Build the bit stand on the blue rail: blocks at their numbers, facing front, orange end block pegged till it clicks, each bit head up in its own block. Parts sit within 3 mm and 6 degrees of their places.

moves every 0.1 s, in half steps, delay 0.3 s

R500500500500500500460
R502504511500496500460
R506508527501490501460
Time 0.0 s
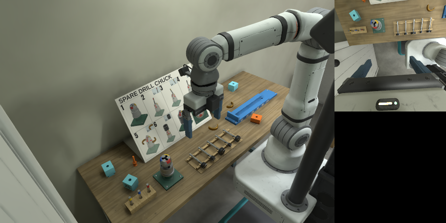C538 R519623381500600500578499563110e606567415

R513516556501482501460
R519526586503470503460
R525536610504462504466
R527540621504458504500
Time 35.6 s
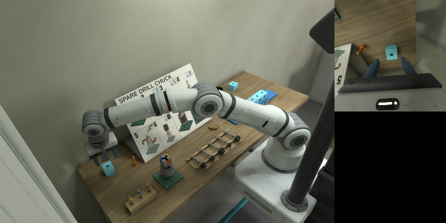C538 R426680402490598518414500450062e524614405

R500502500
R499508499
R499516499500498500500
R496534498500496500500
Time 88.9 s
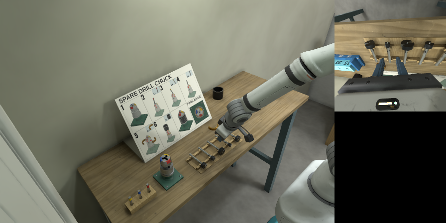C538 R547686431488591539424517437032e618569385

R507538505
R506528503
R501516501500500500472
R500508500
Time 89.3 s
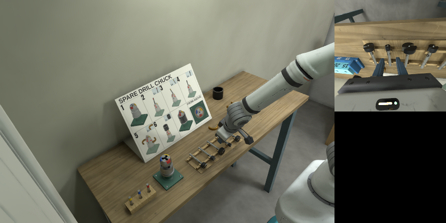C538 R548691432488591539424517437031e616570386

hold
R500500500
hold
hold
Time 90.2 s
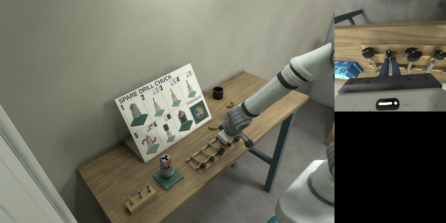C538 R549694433489592539424517438008e613571387

R537460528462566489500
R538474530458572490500
R536480530456574494500
R534482528456572500500
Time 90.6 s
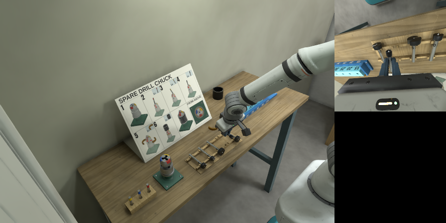C538 R552684436501596530413515454008e618570387

R533484530456572505500
R528486531457572510500
R525486534458572514500
R524484535461570520500
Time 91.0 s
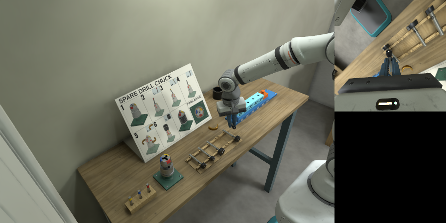C538 R561678442511599491401511505008e616572398

R523484536464570525500
R521484538468570530500
R519484542470570533500
R518484546476570536500
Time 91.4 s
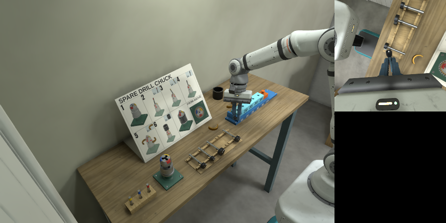C538 R565676448491593465411509545008e619573405

R518484549479570539500
R519484550484570542500
R519486553490568542500
R520490555497568544500
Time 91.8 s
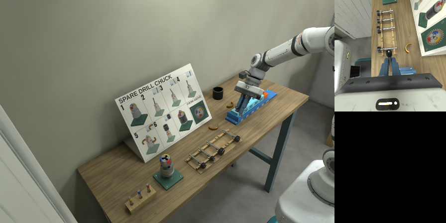C538 R569673457452578460442506581008e627573409

R516494556500566544500
R506502551501556537500
R494510544503544527500
R485512528504526516500
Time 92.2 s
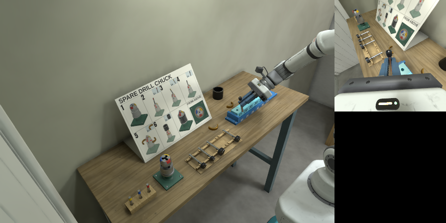C538 R573670469415553492492501600008e635572410

R482510513503512506500
R487504504501504501500
hold
hold
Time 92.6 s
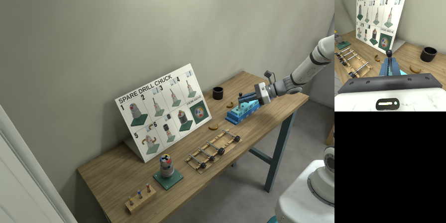C538 R572672476409538516518501598008e634574413

hold
hold
hold
hold
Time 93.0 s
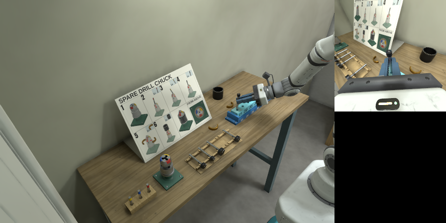C538 R571672476409538517519500598008e634574413

R500502500
R500508500
R500516500
R500524500
R500532500
R499538499
R499532501
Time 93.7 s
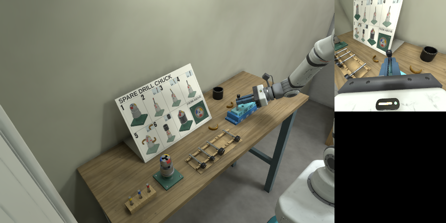C538 R571674476409538517519500598008e633574415

R500520500
R500510500
hold
R499500499
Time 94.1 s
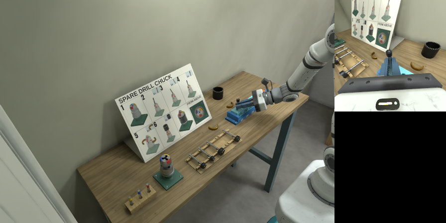C538 R571681477409538517519500598008e633577421

hold
R500500500500500500512
hold
hold
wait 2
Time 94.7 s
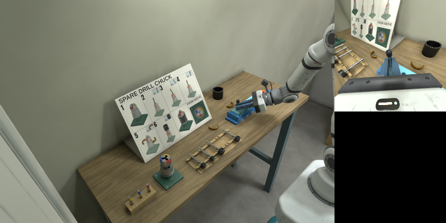C538 R571682477409538518519500598008e632578422

hold
R501498499
R510496496
R521490494500498500512
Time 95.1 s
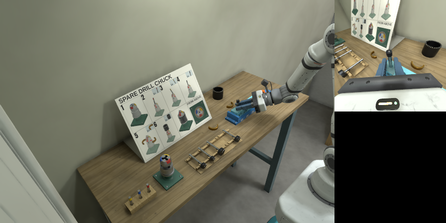C538 R571682477409538517519500598020e632578422

R538484482499492496500
R541480465499484490500
R521482443498468480500
R493486430498452469500
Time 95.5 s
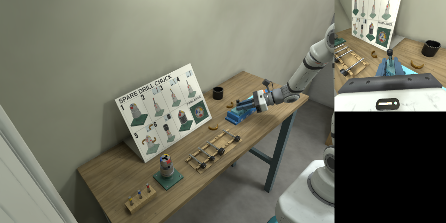C538 R573681476409538517518500598020e633577421

R466494428503440462500
R451500431507434458500
R446504435513434458500
R449504438517434460500
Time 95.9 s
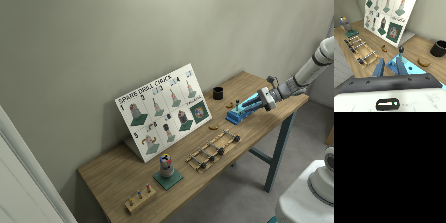C538 R577677466413549498498500600032e635573412

R454506439521434461500
R457508442526434466500
R457510444528434469500
R457510447532434473500
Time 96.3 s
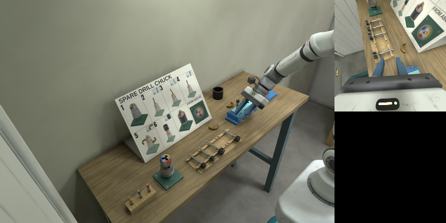C538 R567678452439573468453499589032e628572407

R457510450535434476500
R455510451539434480500
R454510453540434485500
R451508455541434492500
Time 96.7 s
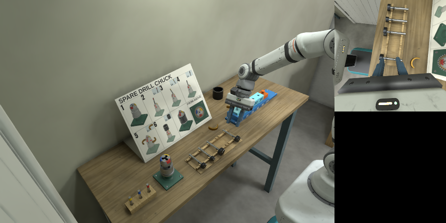C538 R558680441475590464418500558032e620572402

R449508457543434496500
R447508457542434502500
R442508455541436506500
R441508456542436510500
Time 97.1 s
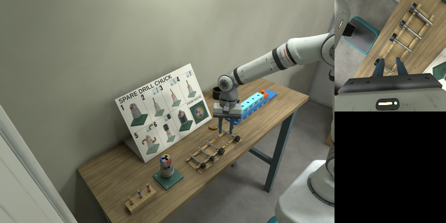C538 R549682432498599485401500514032e614572395

R442512455539438516500
R447514457535442517500
R458514466525454515500
R470510476516470512500
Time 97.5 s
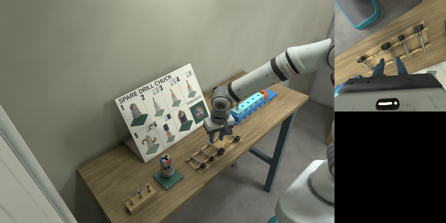C538 R537683423495599514405500468032e611571388

R486506488507484507500
R496502496
hold
hold
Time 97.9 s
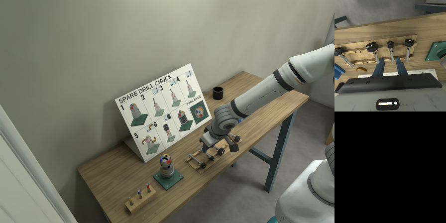C538 R528686416478593529421500438032e611571383

R499508501500500500496
R499518501
R497534500500498500500
R497540500
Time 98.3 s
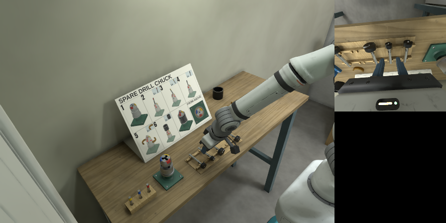C538 R528686415476593529423500436032e611571383

R497534500
R497522500500500500472
R500512500
hold
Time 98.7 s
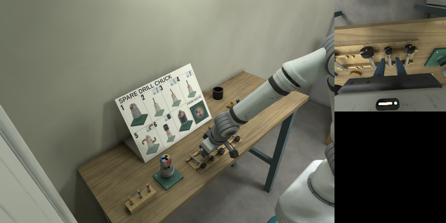C538 R527693415476593528424500435028e607573384

hold
hold
R500486500
R504470504499504499500
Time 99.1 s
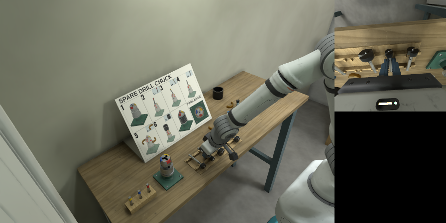C538 R527695415476593529424500436009e604574385

R518446516492516494500
R534434528484530488500
R551438540472548485500
R562452549465560483500
R567466555461566484500
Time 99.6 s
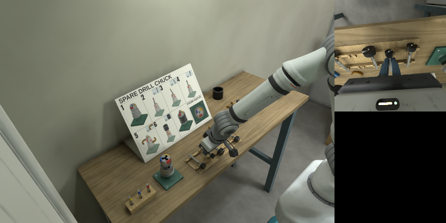C538 R528690416479594528421500439009e608572384

R566472557458568487500
R564476555456568494500
R561476555456568500500
R560476556456568505500
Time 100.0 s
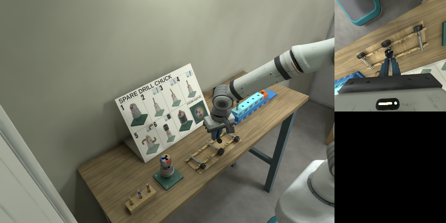C538 R541679427498600507402499479009e614571390

R557478556457568510500
R554478559460568515500
R553478560462568518500
R551478562465568524500
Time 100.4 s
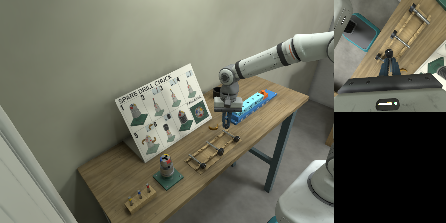C538 R552674437495598480402499522009e617571396

R550480563469568528500
R550480566472568531500
R549480569476566536500
R547486571481566539500
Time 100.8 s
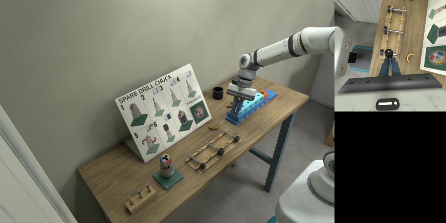C538 R563670449468587463424500565009e624571402

R544492574486568540500
R542502578490568542500
R541514580494564544500
R528526572500554538500
